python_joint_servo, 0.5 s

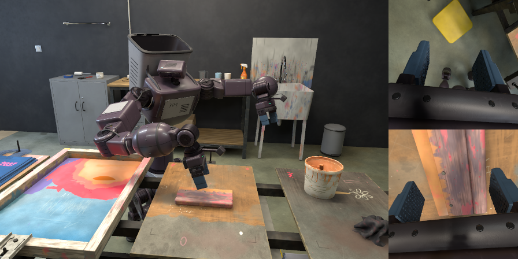R joints 73 63 -33 90 -104 85 -8, 773 -289 937, 24 21 -95, 70 -72 2, 94. L joints 89 79 -49 120 -105 87 63, 666 247 1030, 40 1 -92, 1 -100 0, 62. Torso joints 136. Camera 1452 -891 1434, -73 60 -32, 63 77 1
right.servo_j([1.279, 1.091, -0.571, 1.569, -1.821, 1.487, -0.144])
right.gripper.move(0.094)
left.servo_j([1.546, 1.373, -0.855, 2.097, -1.834, 1.520, 1.095])
left.gripper.move(0.062)
torso.move(0.136)

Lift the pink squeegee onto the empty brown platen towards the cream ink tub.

right.servo_j([1.223, 1.218, -0.489, 1.839, -1.774, 1.508, 0.010])
left.servo_j([1.545, 1.372, -0.856, 2.096, -1.835, 1.520, 1.095])
